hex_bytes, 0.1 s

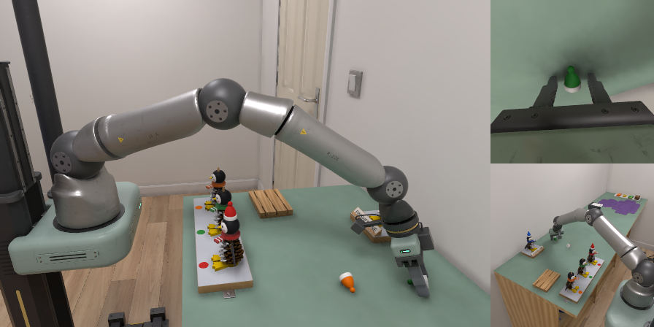R 371 470 554, 40 90 -19, 43 0 90, 50. Base. Camera 485, 0 35 94, 100 0 0

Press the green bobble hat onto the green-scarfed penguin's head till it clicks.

8008008008008008008C4800800800
